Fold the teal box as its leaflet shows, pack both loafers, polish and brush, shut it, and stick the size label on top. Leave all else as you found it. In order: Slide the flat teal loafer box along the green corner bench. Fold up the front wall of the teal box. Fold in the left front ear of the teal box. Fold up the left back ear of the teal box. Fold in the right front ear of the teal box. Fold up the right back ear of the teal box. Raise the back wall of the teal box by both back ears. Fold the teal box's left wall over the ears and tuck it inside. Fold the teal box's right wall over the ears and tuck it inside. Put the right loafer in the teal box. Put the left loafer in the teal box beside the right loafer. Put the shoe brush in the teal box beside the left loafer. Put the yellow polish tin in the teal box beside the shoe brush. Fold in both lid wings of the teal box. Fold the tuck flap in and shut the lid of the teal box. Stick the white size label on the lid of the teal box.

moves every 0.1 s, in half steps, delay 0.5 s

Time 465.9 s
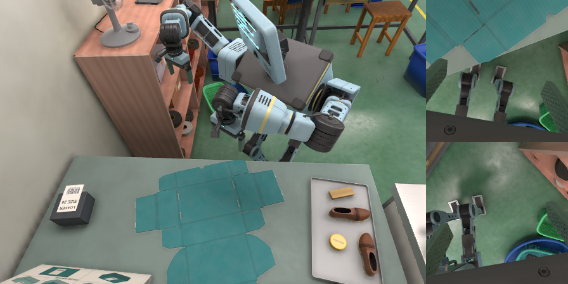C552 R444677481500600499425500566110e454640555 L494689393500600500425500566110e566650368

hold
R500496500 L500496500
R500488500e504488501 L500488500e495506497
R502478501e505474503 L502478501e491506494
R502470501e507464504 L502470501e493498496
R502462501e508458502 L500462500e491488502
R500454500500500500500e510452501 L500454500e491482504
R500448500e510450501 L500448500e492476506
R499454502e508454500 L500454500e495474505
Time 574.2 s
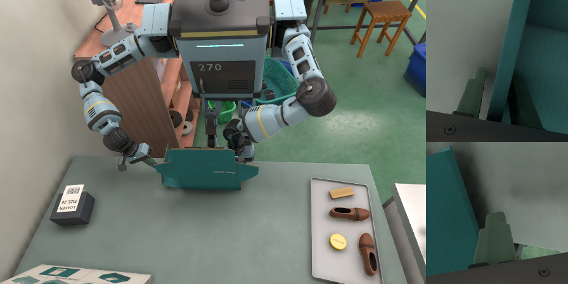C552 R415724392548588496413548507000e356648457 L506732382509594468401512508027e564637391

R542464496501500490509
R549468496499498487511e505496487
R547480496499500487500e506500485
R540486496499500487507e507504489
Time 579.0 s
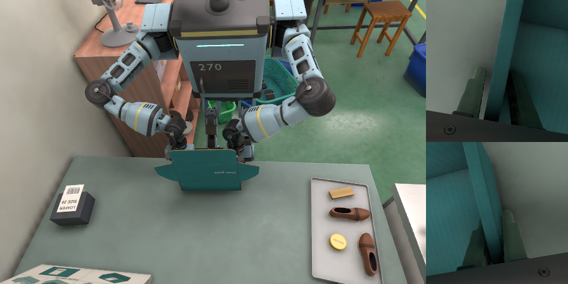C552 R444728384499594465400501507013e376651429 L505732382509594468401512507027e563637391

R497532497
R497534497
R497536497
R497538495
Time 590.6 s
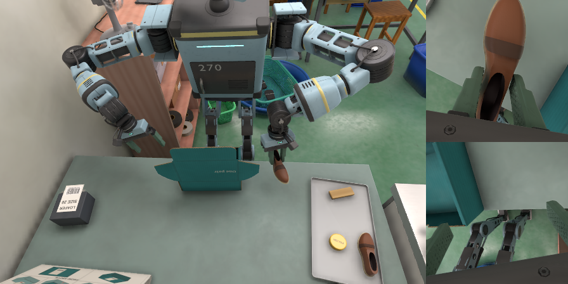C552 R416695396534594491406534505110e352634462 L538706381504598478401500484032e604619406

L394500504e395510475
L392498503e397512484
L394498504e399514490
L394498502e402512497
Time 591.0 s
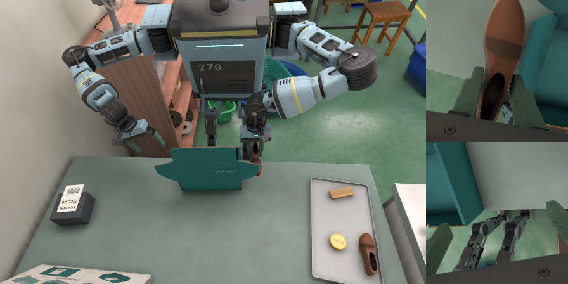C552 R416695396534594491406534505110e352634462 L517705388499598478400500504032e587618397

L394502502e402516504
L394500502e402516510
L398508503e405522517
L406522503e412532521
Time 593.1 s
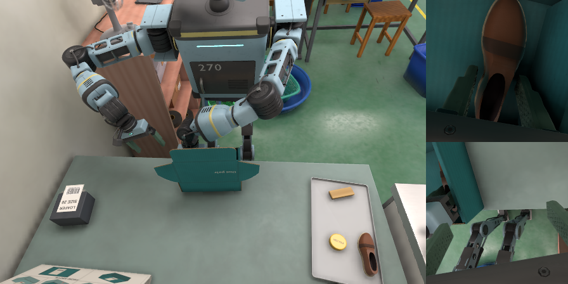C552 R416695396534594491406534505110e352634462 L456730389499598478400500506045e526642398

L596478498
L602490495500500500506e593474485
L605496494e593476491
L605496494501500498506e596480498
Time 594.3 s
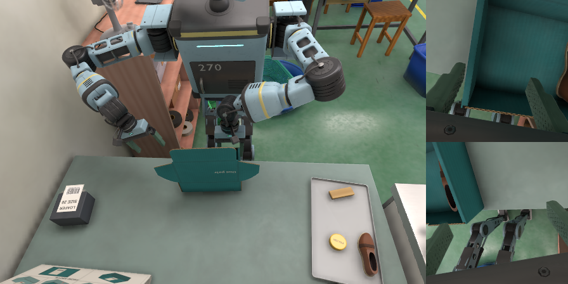C552 R416695396534594491406534505110e352634462 L499706390499597478400500506071e569619392

L592502449500502500500e580512552
L586498438499504498500e570522549
L583504435501504498500e554518541
L580502432500504500505e540506535
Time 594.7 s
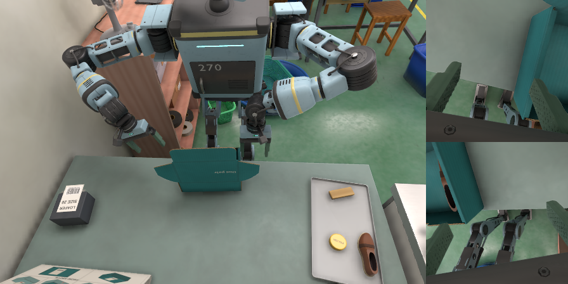C552 R416695396534594491406534505110e352634462 L522706387499598478400500506080e592617399

L578500431500506500500e530502528
L580500430501506498500
L580502432501506498500
L580500432500504500504
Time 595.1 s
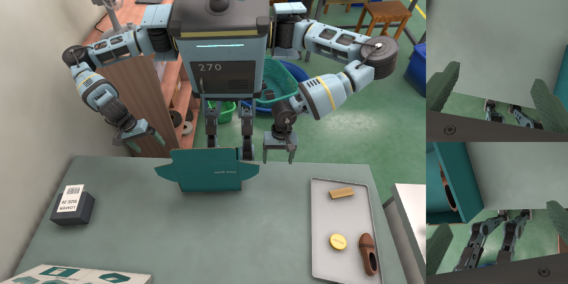C552 R416695396534594491406534505110e352634462 L542705376498597478400500509083e610619410

L578500431498504499500
L578502431498506499500e497506495
L578502431500506500500
L578500429500506500504
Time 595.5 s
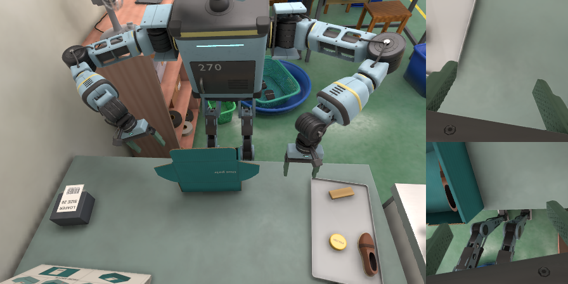C552 R416695396534594491406534505110e352634462 L559706361497598478401500512088e617620416

L578500431
L578502431501504498500
L575502435499506498500
L569502439498506499504
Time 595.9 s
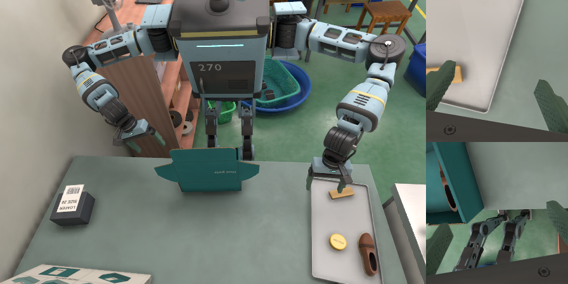C552 R416695396534594491406534505110e352634462 L577706346496598478401500516092e618622418

L561502448
L550500457500502500500
L532500473
hold
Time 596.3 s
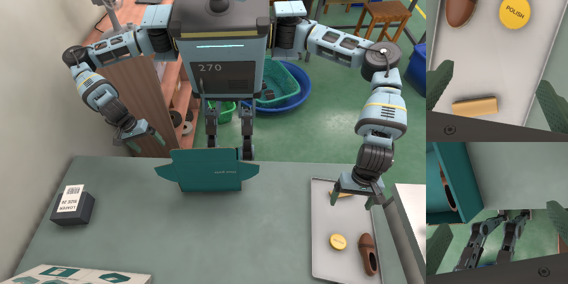C552 R416695396534594491406534505110e352634462 L594706330495598479402500520096e614627413

L504500499499500498500
hold
hold
R499500502
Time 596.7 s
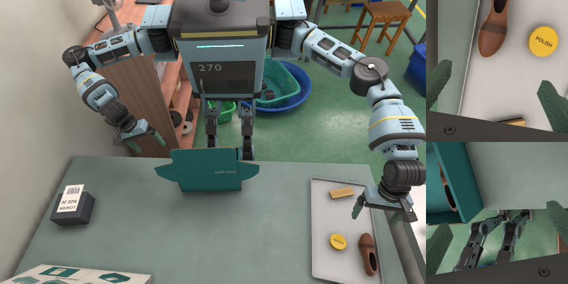C552 R416695396534594491406534505110e352634462 L607706319494597479403499523100e605634405

R498500506 L499500504 B502501500
R497500510 L497498510 B505502500
R497500512 L496500514e519484513 B507502500
R496500515 L495502517 B509503500
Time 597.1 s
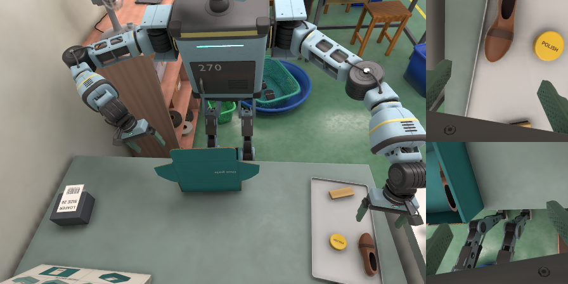C552 R416695396534594491406534505110e352634462 L608706318495597478403500523100e603635404

R494500523 L494500521 B511504500
R493500525 L493500525 B512504500
R493500525 L493500525 B513505500
R493500527 L493500527 B514505500
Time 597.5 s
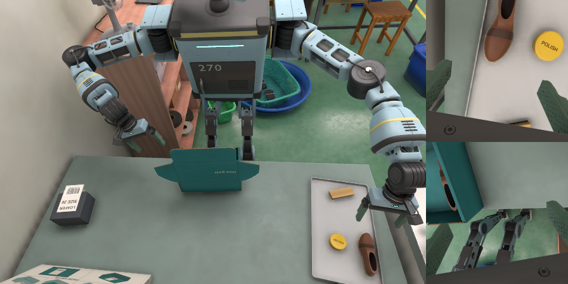C552 R416695396534594491406534505110e352634462 L608706318495597478403500523100e605634404

R492500531 L492500529 B514505500
R492500531 L492500531 B514505500
R492500531 L492498531 B514505500
R493500527 L494500530 B514505500
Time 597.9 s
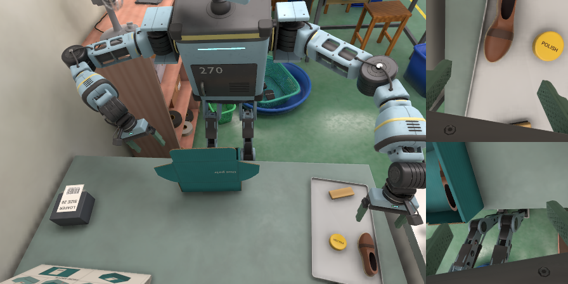C552 R416695396534594491406534505110e352634462 L608706318495597478403500523100e611631404

R493500525 L493500525 B513505500
R493500525 L494500523e514486518 B512505500
R494500523 L494500521e511490513 B511504500
R497500520 L495498519 B509503500
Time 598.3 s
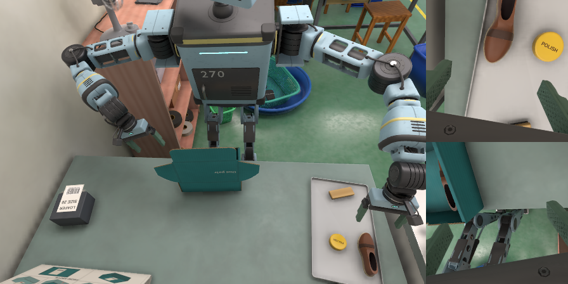C552 R416695396534594491406534505110e352633463 L608706318495597478403500523100e619628403

R496500514 L496500515 B507502500
R497500510 L497498510 B505502500
R498500506 L498500506
hold
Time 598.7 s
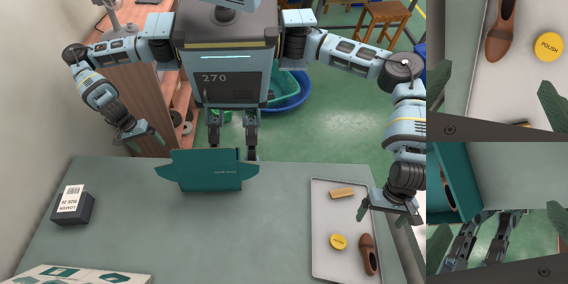C552 R416695396534594491406534506110e353632463 L609707318495597478403500523100e625627401

R499500502 L499500502
hold
hold
hold
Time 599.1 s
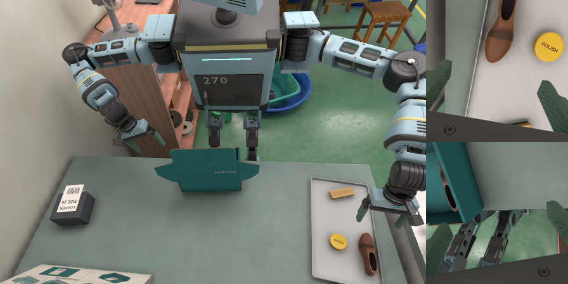C552 R416695396534594491406534505110e354632463 L608706318495597478403500523100e628626400

L503502497500502500500
L506504493500504500500
L505502495
hold
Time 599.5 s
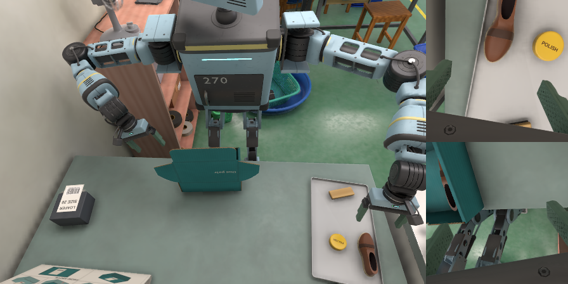C552 R416695396534594491406534505110e354631463 L608706318495597478403500523100e628626401

hold
hold
L495516480500500500485
L489534456500500500462
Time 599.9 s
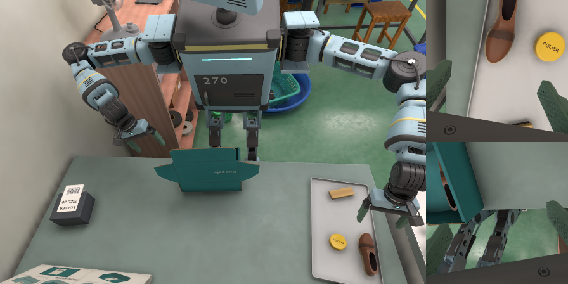C552 R416695396534594491406534505110e354631463 L609707317495598478403500524100e627626400

L483550438
L481558429500502500474
L484566442
L490570460500500500497
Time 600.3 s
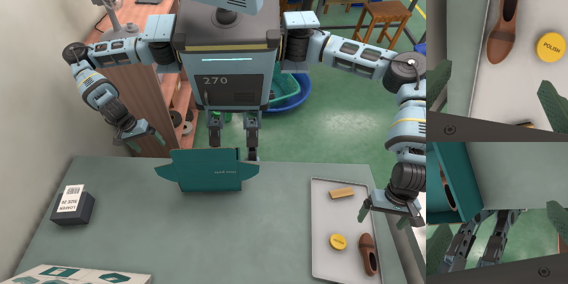C552 R416695396534594491406534505110e354631463 L609707317494597478403500525100e627627400

L495558478
L497544489
L499522496
L500508500498500499500
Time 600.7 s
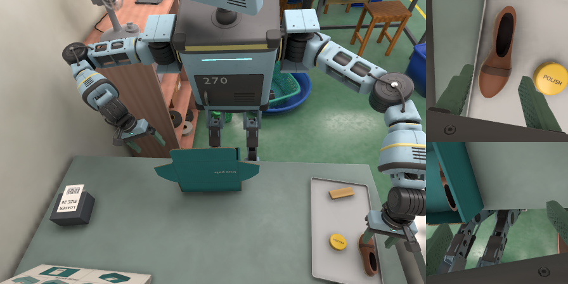C552 R416695396534594491406534505110e354631463 L606716305494598479403500526053e615634388

hold
L502500501500500500460
L500500500500500500460
L498500499500500500460
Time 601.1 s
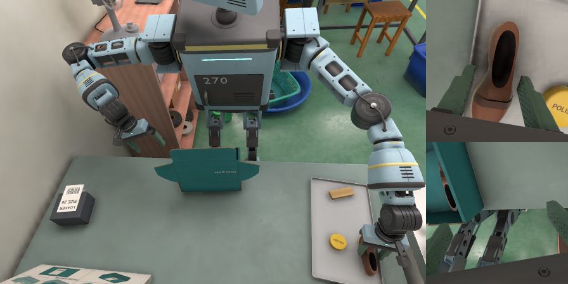C552 R416695396534594491406534505110e354631463 L604730299494598479403500526050e603646382

L500500500500500500490
L500500500500500500490
L500500500500500500490
L500500500500500500490
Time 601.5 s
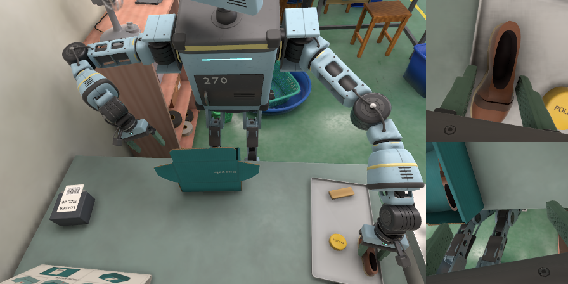C552 R416695396534594491406534505110e354631463 L604730299494597478403500526039e603646382

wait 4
L500472500
L498444501e527452507
L485434517500498500500
L470442536
L455454554500496500500
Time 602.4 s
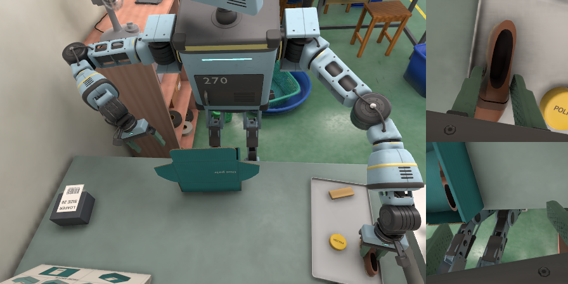C552 R416695396534594491406534505110e354631463 L604730299494597478403500526033e603646382

L441472569500496500500
L430486579500496500500e539460535
L428490580500494500500e531476531
L429490581502494501500e529494530
